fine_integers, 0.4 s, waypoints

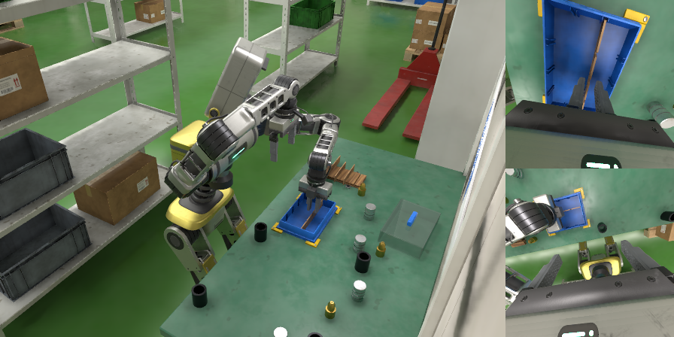R 279 1 363, 0 0 -100, 0 -100 0, 110. L 357 128 61, 1 0 -100, 100 -1 1, 19. Base. Camera 758 -1018 1059, -41 71 -57, 86 51 1
27929,80,36309,-31389,14,-49,11000,35700,12772,6117,22277,22081,54,1921,0,0,0

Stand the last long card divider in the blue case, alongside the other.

28393,-7289,31538,-31392,21,-43,11000,34361,21172,8679,22285,22112,57,1921,-11,-3,0
